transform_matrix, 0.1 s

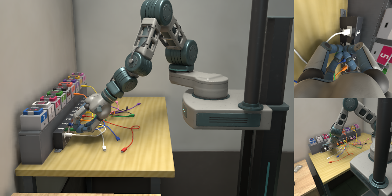R 582 162 54, 71 3 -71, 53 -69 50, 5, tips 0 -13 156, 11 0 155, 0 10 155, -13 0 156. Base. Camera 267 1257 479, 5 -96 -27, -100 -5 0
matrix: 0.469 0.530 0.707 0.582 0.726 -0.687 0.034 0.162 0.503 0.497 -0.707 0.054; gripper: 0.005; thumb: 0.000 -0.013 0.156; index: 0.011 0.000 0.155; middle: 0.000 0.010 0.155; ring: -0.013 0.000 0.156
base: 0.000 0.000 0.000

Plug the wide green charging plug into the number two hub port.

matrix: 0.479 0.519 0.708 0.589 0.723 -0.691 0.017 0.163 0.498 0.504 -0.706 0.055; gripper: 0.001; thumb: 0.000 -0.002 0.150; index: -0.006 0.000 0.146; middle: 0.000 -0.007 0.146; ring: 0.005 0.000 0.146
